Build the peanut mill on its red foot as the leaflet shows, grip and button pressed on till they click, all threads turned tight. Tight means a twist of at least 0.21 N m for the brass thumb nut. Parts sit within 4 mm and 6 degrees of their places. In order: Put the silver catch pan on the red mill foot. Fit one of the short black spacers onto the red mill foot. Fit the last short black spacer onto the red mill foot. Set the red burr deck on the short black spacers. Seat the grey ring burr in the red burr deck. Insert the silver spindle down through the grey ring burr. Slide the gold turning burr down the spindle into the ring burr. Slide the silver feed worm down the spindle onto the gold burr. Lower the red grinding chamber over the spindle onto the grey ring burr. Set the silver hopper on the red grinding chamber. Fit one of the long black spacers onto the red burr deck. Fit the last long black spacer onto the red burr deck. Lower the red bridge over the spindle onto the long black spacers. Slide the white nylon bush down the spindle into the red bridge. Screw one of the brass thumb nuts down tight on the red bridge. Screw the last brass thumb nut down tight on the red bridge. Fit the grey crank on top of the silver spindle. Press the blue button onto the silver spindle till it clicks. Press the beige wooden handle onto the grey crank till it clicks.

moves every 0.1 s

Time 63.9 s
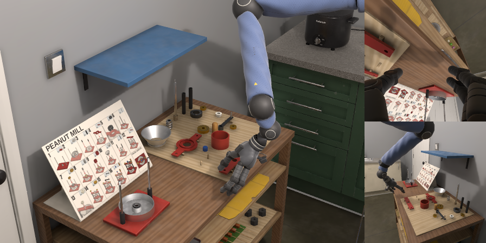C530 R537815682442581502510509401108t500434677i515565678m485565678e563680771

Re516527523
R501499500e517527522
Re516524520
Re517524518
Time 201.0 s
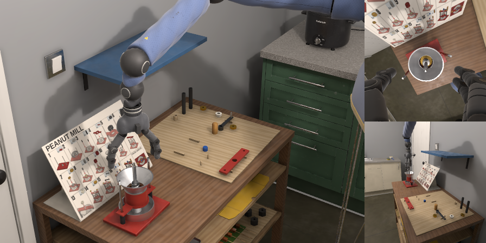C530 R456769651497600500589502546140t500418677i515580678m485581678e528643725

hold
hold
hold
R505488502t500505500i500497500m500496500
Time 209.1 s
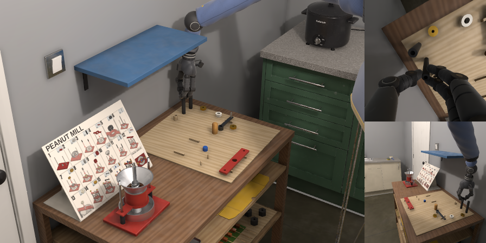C530 R498805831486599493546500411004t500483677i515512679m485509677e603662816

R501477499e498493501
R505478498501500500500i500493497e501492502
R511484495502499501500t500505498e509495505
R524487492504496503500e527495512
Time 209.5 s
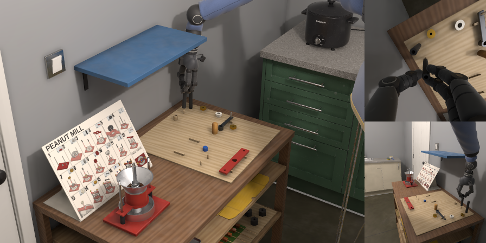C530 R500797831485599494546502411004t500484677i515512679m485509677e608658818

R535486487506493505500m500499500
R545484477509490506500
R548480466511488506500
R543478457512487506500
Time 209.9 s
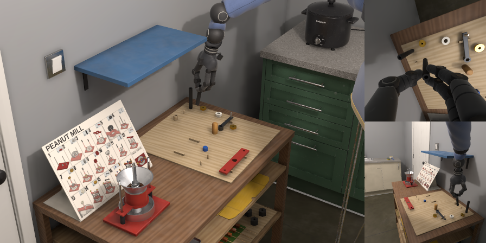C530 R520789820475597507559521422004t500484676i515512679m485509677e634655827

R534478451511486505500t500506498i500492497m500498499
R524478445510485503500m500497499
R516478442508486502500t500507497i500491496
R507478440505487501500
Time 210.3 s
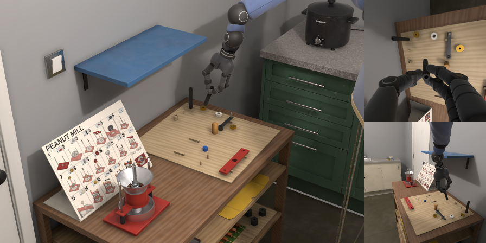C530 R530780796467593515573535441003t500484676i515512678m485508677e646655829

R500478440504488500500
R494479440502489499500e470495496
R488480441500489498500e463493493
R483480442499490498500e458492491
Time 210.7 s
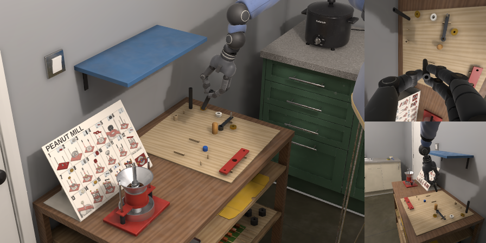C530 R527772773465593512581536453003t500484676i515512678m485508677e635653827

R481482442498490497500e453491490
R479482442497491497500t500504499i500492497m500501501e452490487
R476482444497492497500e451491484
R474483445496493496500m500501500e449491481
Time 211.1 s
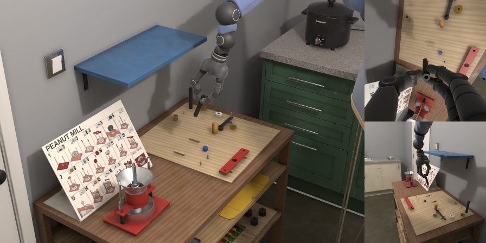C530 R517764745469595504589530465004t500484676i515512678m485509678e613648820

R472484445495494496500e449489478
R471484446495494495500
R470485447496495495500
R469487447495497495500
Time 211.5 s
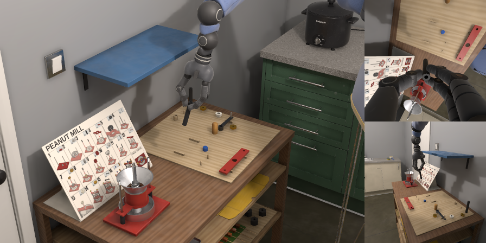C530 R504758721476597495593521470004t500484677i515512678m485509677e589643808

R468487448495498495500e454493469
R467487448496499495500e454492466
R466487448496500495500e455494463
R466490448496500495500e456497459
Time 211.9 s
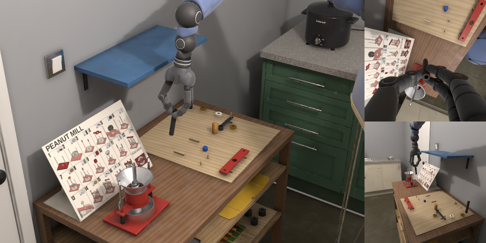C530 R489753699485598489595511470004t500484677i515512678m485509677e568640792

R464489448497500495500
R464490449498500495500
R465492450498500496500
R468495453498500497500
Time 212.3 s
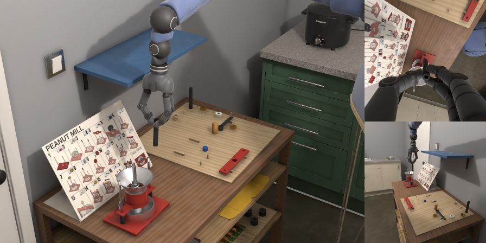C530 R473750676493599486595503470004t500484677i515512678m485509677e549639770

R472497458499500498500e470501455
R481501469500500499500
R489503480t500505498i500491496
R496503491t500506497m500499500
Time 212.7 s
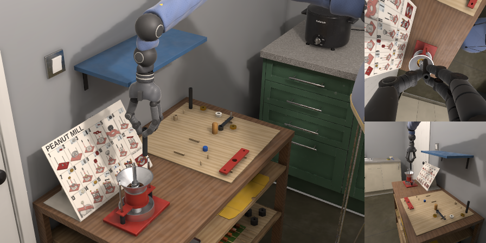C530 R465752664495599486595500470004t500484676i515512678m485509677e540639755

Rt500504498i500492497m500500501
hold
hold
R503502504500500498500
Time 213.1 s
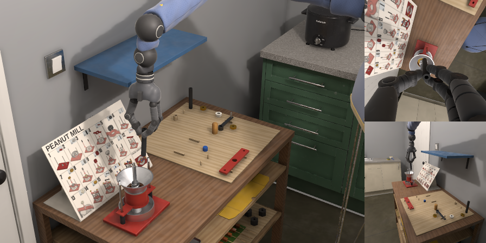C530 R465752665495599485595500470004t500484676i515512678m485509678e539639755

R505504508500499496500
R505505510501499495500
R505503508501499496500
R503501504
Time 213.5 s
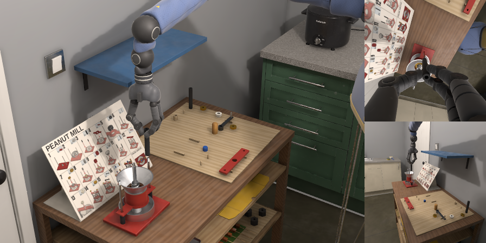C530 R467754669501599486596495471004t500484676i515512678m485509678e539640755

hold
hold
hold
R501499498
R501502498
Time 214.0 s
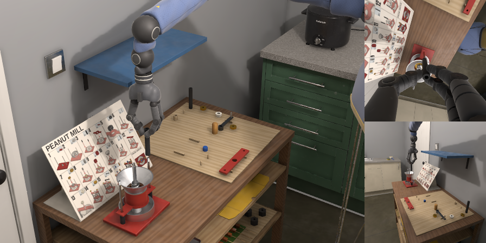C530 R467754669501599486596495471004t500484676i515512678m485509678e539640755

R502503499
R502503499
R501502499
R501502499
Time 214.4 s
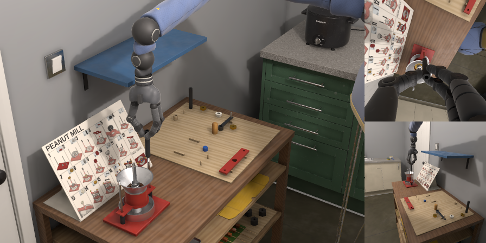C530 R467756669501599486596495471004t500484676i515512678m485509678e539641755

R502502498
R502502498
R501502499
R501502499
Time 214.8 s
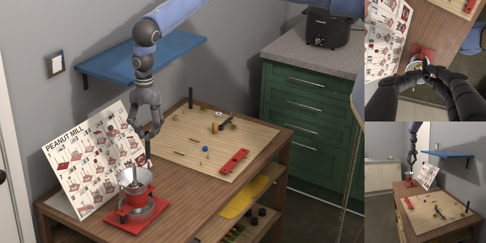C530 R467758669501599486596495471004t500484676i515512678m485509678e539642754

R501501499
hold
hold
hold
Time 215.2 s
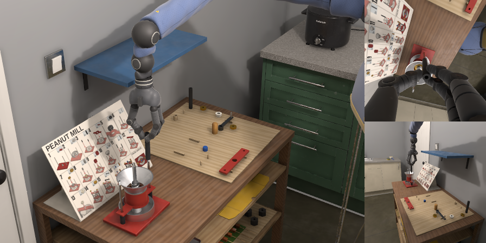C530 R467758669501599486596495471004t500484676i515512678m485509678e539643754

R502509499
R502520499
R501527499
R500529499e496516494
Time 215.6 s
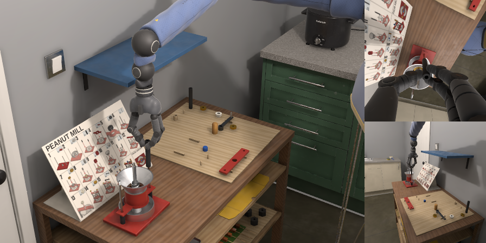C530 R467768669502599486596494472004t500484676i515512678m485509678e538647754

R501531499
R502531498
R502531499t500505498i500491496m500499499
R501527499t500506498
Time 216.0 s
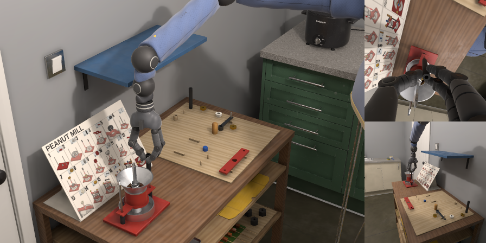C530 R467782669502599486596494472003t500484676i515512678m485508678e537655751

R501522499m500498499
R502516499t500504499i500493497m500501500
R502507499
Ri500492497
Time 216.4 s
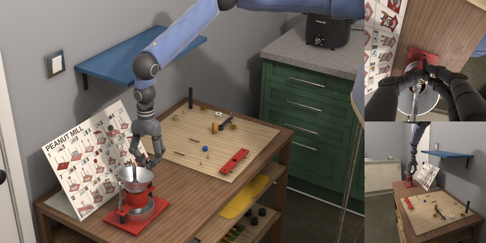C530 R467788669501599486596495472004t500483676i515511678m485508677e537660750

Rt500506498m500500501
Ri500491496
hold
R501500498t500505498i500493497
R501499498t500502499i500498499
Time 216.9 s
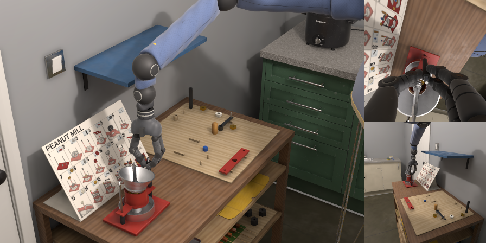C530 R467788669501599486596495472003t500484676i515511678m485508677e537660750

R501498498t500499500i500501500m500501500
Rt500498500i500502500m500503500
R502496498t500496500i500503500m500504500
R502487499t500495500i500504500m500506500
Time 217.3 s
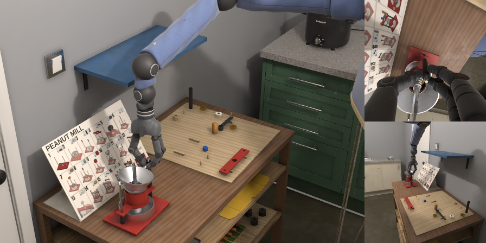C530 R467787669501599486596495472009t500481676i515514678m485510677e537659750

R501475499t500492500i500511500m500515501
R501464499t500496500i500509500
R501460500i500506500m500509501
R502467499
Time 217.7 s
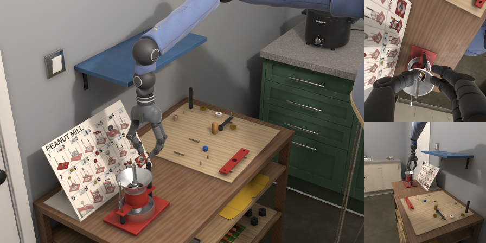C530 R467772669501599486596495471025t500475676i515523678m485523678e538652753

R501476498
R501487498
hold
hold
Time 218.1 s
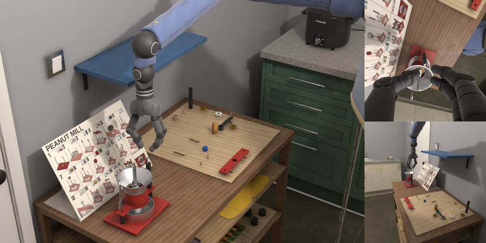C530 R467768669501599486596495471025t500475676i515523678m485523678e538649754

hold
hold
hold
R506494506500500499500t500498500i500502500m500502500
R513490515500501499500e508494515
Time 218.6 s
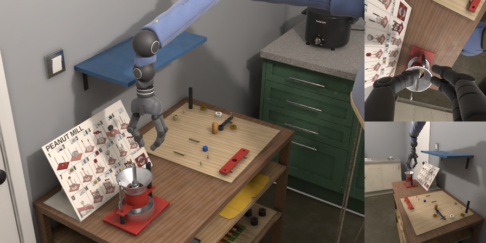C530 R468767671502599486596494471026t500475676i515524678m485524678e539649755

R523492527500506499500e517496529
R531499538501510500500e525502539
R537503546502514501500e532505546
R539504548502517502500e537506549
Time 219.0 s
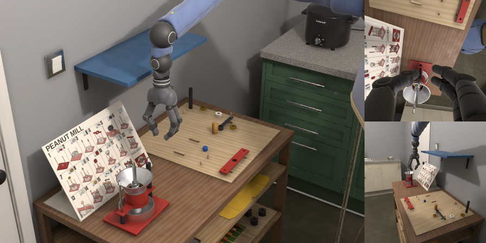C530 R480767686499599488591495458029t500474676i515525678m485525678e550647772

R540506549503517504500e540506549
R541507550504517506500e544505548
R539506550504518507500
R539507550505518508500
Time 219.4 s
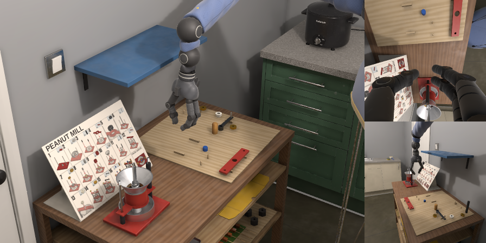C530 R498770712486599495573507432029t500474676i515525678m485525678e570649794

R538507551505518509500
R536507551505518510500e550506533
R535507552506519510500e548505530
R534506552506519511500e549505527
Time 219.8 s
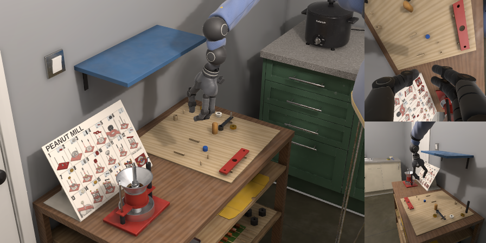C530 R513774736471595509549523416029t500474676i515525678m485525678e591652810

R533507554506519511500
R531508555505520511500
R528508556505520511500
R526507557504521511500
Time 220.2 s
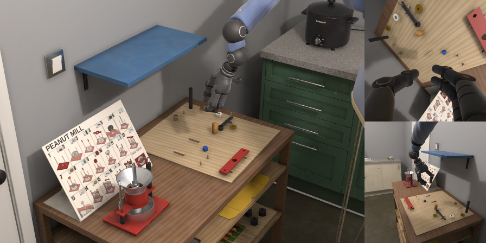C530 R526778762461588526517534408029t500474676i515525678m485525678e613655820

R523507557503521511500
R520507558501521510500e545499512
R516507560499522509500
R511507561496522508500
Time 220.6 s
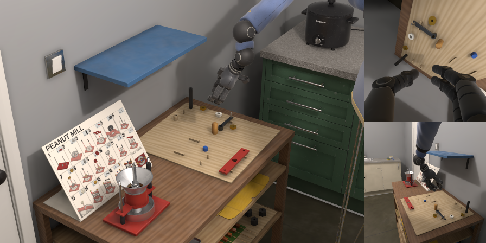C530 R533782789460583539480533408029t500474676i515525678m485525678e632656826

R505507562493522507500
R499506563490523505500
R491506561486524502500
R484506558483523500500
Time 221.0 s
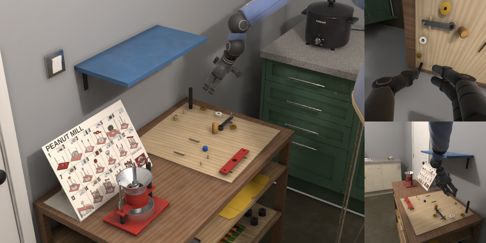C530 R530786817469588536447516417029t500474676i515525678m485525678e643655828

R478506551482522497500
R474505544482521495500e466500495
R471503538482519494500e454500491
R470502533483518492500e443503486
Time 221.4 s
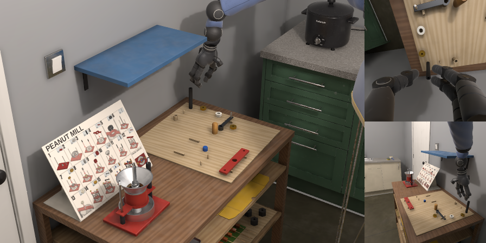C530 R518789836486598517424500435029t500474676i515525678m485525678e631655826

R472504526485517491500e437507481
R474504520487516492500
R479504513491512494500
R486503507495508495500
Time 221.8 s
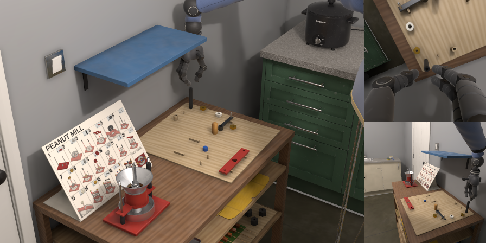C530 R507792844499600500412499452029t500474676i515525678m485525678e607658818

R495501502
hold
hold
hold
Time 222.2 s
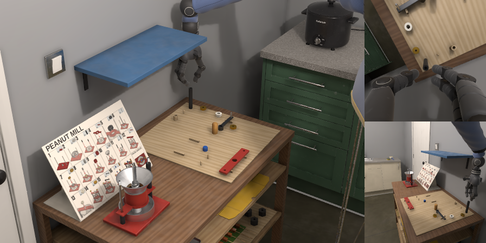C530 R507792844500600500411500454029t500474676i515525678m485525678e602659815

R501506499e492512496
R502514499
R503519499
R502518499
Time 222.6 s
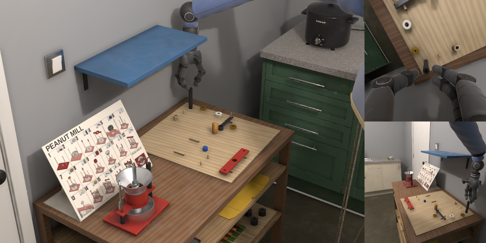C530 R507799845500600500411500454029t500474676i515525678m485525678e601663815

R502517498
R502511498
R502505499
hold
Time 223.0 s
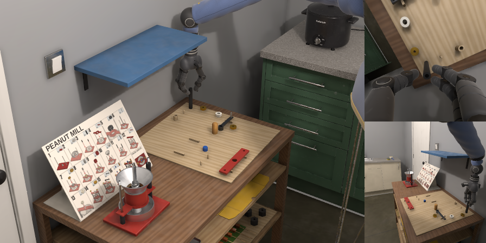C530 R507804845500600500411500454029t500474676i515525678m485525678e600666814

hold
hold
R501498498t500505500i500494500m500495500
hold
R501499499i500494500
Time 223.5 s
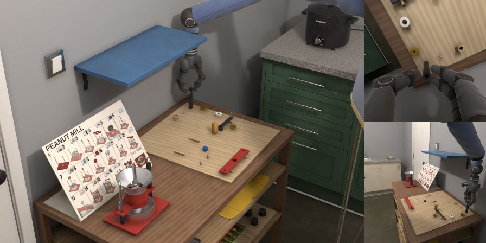C530 R507804845500600500411500454021t500478676i515521678m485521678e600666814

Rt500505500i500494500m500495500
Rt500505500i500494500m500495500
Ri500494500m500495500
Rt500505500i500494499m500495500
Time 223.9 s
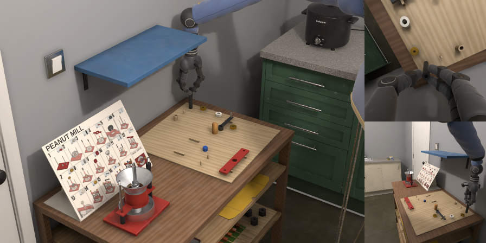C530 R507804845500600500411500454010t500482677i515515679m485516678e600666813

Rt500505500i500494499m500495500
Rt500499500i500499499m500495500
Rt500499500m500495500
Rm500495500
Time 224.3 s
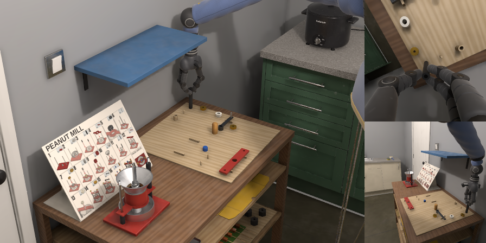C530 R507804845500600500411500454008t500482677i515514678m485511678e600666813

Rt500502500m500500499
Rt500505498i500497499m500499499
Rt500508497i500494498m500497498
Rt500508497i500493498m500495498
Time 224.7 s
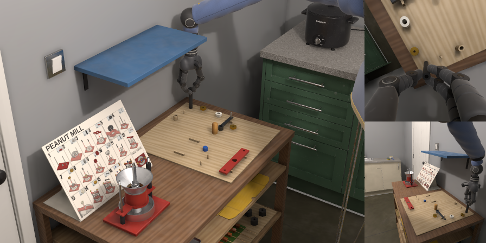C530 R507804845500600500411500454004t500485676i515514678m485509677e600666813

hold
Ri500492498
Ri500492497
hold
hold
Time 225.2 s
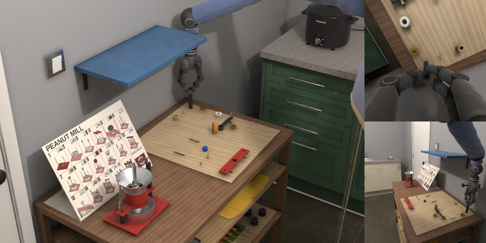C530 R507804845500600500411500454002t500485676i515513678m485507677e600666813

R501486499
R501476499
R505477497
R512484492501497501500
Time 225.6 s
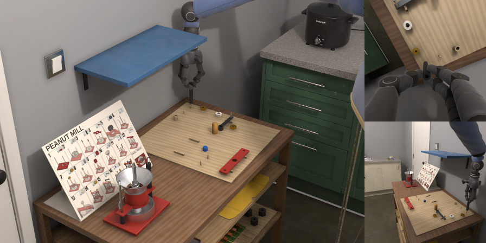C530 R508797844500600500412500453002t500485676i515513678m485507676e603663815

R522487485503489502500
R531488476504479502500t500507497i500492497m500499500
R538488466505472502500
R542488459507469502500
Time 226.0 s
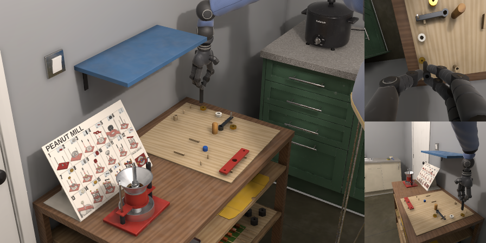C530 R522793833495600507432502427002t500485676i515513678m485508677e621658823

R542489453507468502500
R539490448507467500500
R535492445507467499500
R530492442507467498500
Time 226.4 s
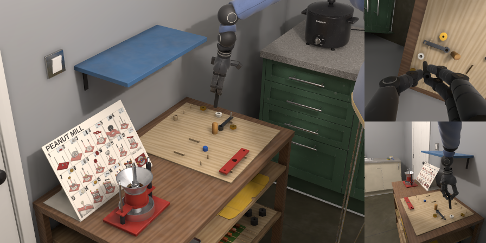C530 R539789810488598515476512404002t500486676i515513678m485508677e640656828

R525492440506466497500e507497502
R521493438506466496500e497498500
R516492437505466495500e487500498
R512493436505466494500e477501497
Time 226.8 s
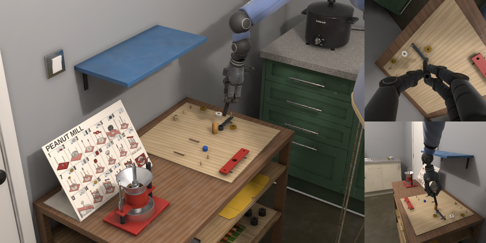C530 R548786784485597517528521406002t500486676i515513678m485508677e639655828

R506492436504466494500e469502494
R501492435503466494500e461501491
R496492435503467494500
R492491436502468494500
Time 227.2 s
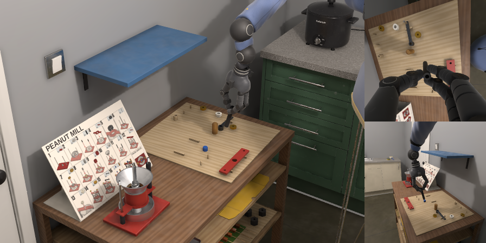C530 R548783756484598515572522434002t500486676i515513678m485508677e622656823

R488491436501468494500
R484491437501468495500e445498478
R481490439501468495500e444495474
R477489440501469494500e444498471
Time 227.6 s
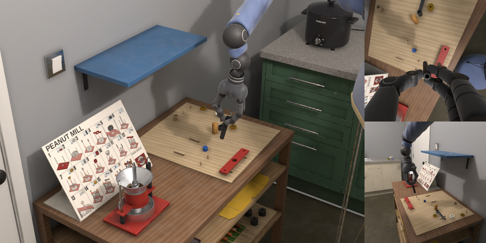C530 R540779728486599510596516477002t500486676i515513678m485508677e596655812

R475489441500470494500e447496469
R472489443500470495500
R469488444500470496500
R468488446500471496500
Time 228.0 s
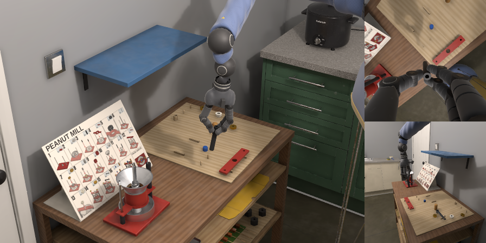C530 R529775706490599506598509517002t500486676i515513678m485508677e571653796

R465487447500472496500e457492462
R463487449499472496500e460490460
R461486451499472496500t500506498i500491496m500499500
R460485452500473497500
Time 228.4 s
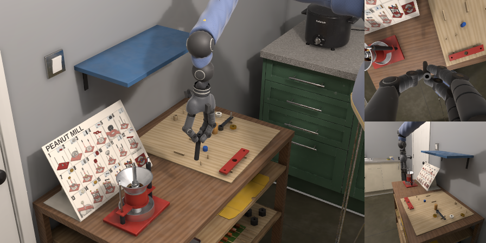C530 R510769681496600502579502561002t500485676i515513678m485508677e553649776

R459485453500474498500
R457485455500474498500
R455484457499474498500e472482452
R454484458499474499500e473469445
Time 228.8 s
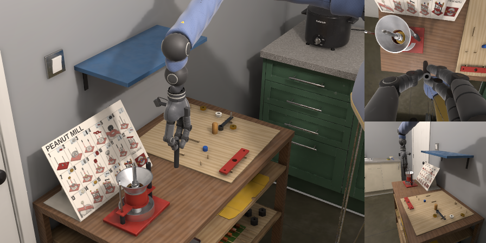C530 R491763662500600500549500587002t500485676i515513678m485508677e539643754

R453483460500474500500e476474445
R453482461500474500500e480484448
R452482464500474500500e482487446
R451483466500473500500
